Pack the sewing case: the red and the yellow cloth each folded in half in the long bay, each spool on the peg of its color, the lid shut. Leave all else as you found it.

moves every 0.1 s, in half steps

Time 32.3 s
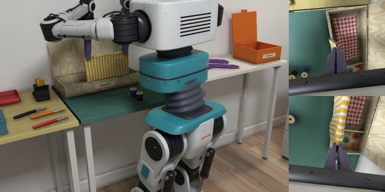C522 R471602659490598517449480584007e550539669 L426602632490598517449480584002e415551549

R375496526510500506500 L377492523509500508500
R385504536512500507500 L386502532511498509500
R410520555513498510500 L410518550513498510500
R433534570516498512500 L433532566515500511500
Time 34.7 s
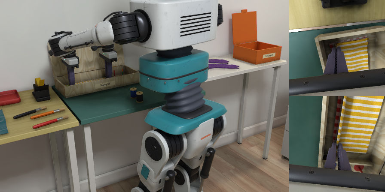C522 R451642658497600504448495585007e527561655 L406642631497600505448494585002e420568554

R501500503
hold
hold
hold
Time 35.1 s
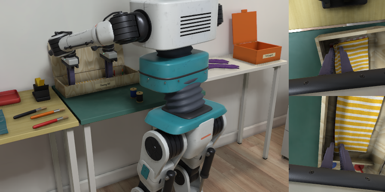C522 R451642659497600504448495585017e527561655 L406642631497600505448494585016e420568554

R499496502 L503498502
R499486502 L502488501
R499470502 L501472503
R499444502 L499446502
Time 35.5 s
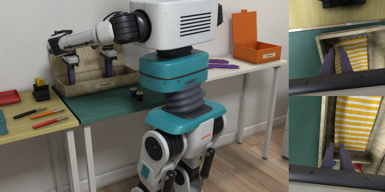C522 R451639659497600505448495585017e527559656 L406639631497600505448494585016e420566554

R500424500500498500539 L499426502500498500540
R509426489501488498500 L500424500503488499540
R521442475501476498500 L501434498506478497540
R535470453502462497500 L503452499512466495540
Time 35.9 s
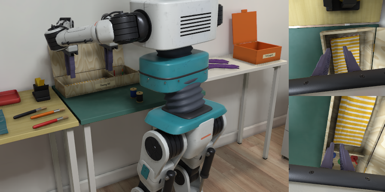C522 R453624656497600505441494580017e530552659 L406623631497600507441492580048e417561552

R547492437502450497500 L504468497516456493530e481492464
R552504428502444497500 L504478497517450494500
R554506429502442497500 L502482497517450494500
R555508427503440495500 L504484497518452492500
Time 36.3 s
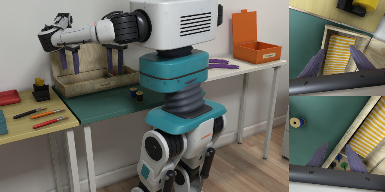C522 R464623642496600506414494550056e537551663 L407618631497598519416487553078e413560543

R555506427503440495500 L502484497518450492500
R555506427501442494500 L502482497517450494500
R554506429500442496500 L503482495517450494500
R554508429502442497500 L500482496517450494500
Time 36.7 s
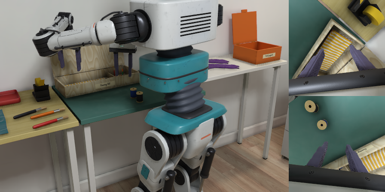C522 R475625626496600507400496507056e539551665 L407614630492595531402487517078e411563535

R553506427503442495500 L498484495517452494500
R553506427503440495500 L500484496517452494500
R552508428502442497500 L499482493517450494500
R552516433502452497500 L501482494518450492500
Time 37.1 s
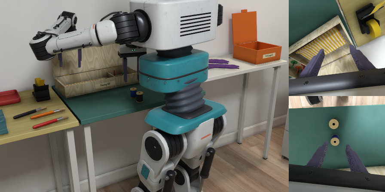C522 R487626610495600508407498463056e537551663 L407610629483591539403491478078e411565530

R546526439500464496500 L498482495517452494500e498504483
R532528456499480497500 L498488495515460494500e499500490
R518524476 L500490496511470497500
R509514489 L501496498505484498500
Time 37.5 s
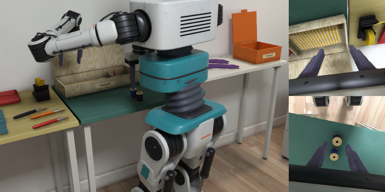C522 R494631600495600508415500448056e533554661 L407607627474587543414499450078e410565527

L500498500
hold
hold
R499514502
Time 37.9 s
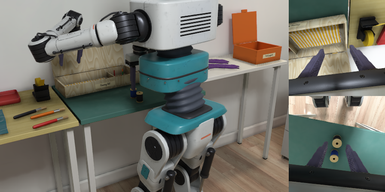C522 R494632600495600507415500448056e533554661 L407606627474587543415500448078e410565527

R500528500
R500534500
R500532500500500500469
R500520500
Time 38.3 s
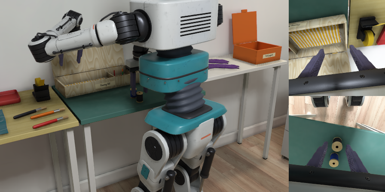C522 R495639600496600507414500448056e533558660 L407606627474587543415500448078e410565527

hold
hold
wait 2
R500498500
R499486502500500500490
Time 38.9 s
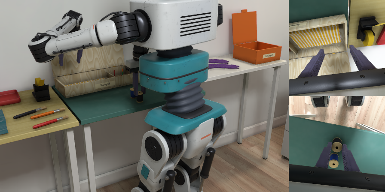C522 R495639600496600507415500448031e533558660 L407606627474587543415500448078e410565527

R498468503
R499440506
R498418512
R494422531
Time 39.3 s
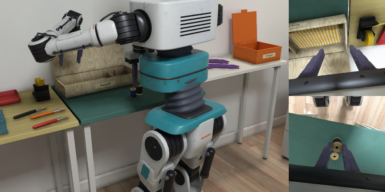C522 R494630601495600507415500448032e534551662 L407606627474587543415500448078e410565527

R491440552
R485468583
R479490610
R476500624
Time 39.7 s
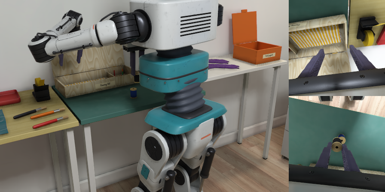C522 R491619618496600507415500448031e546546668 L407606627474587543415500448078e410565527

R476502629
R476502629
R477504630
R476504629e528494507
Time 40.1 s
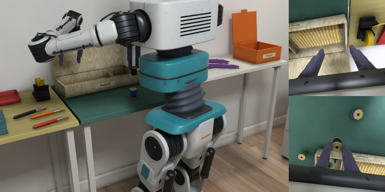C522 R486619647496600506414500448031e558547672 L407606627474587543415500448078e410565527

R476502624
R480504608
R485510588
R488516558
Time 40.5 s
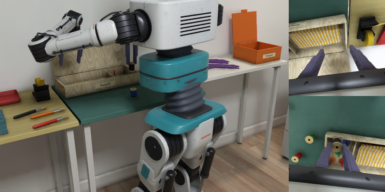C522 R482621670496600506414500448031e559547672 L407606627474587543415500448078e410565527

R491518532
R496512511
R499504502
R500500500
